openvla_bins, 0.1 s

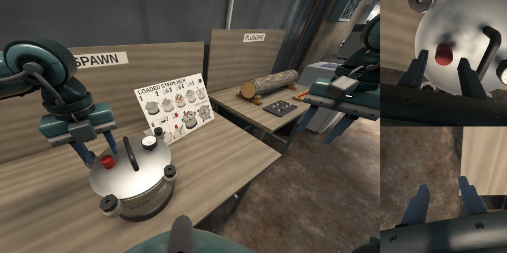R 314 16 319, 0 80 60, -71 -43 57, 44. L -222 68 321, -1 79 61, 84 -32 44, 45. Base. Camera 475, 0 -80 -61

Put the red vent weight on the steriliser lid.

128 128 128 128 128 128 102 118 119 121 128 128 128 163 128 128 128
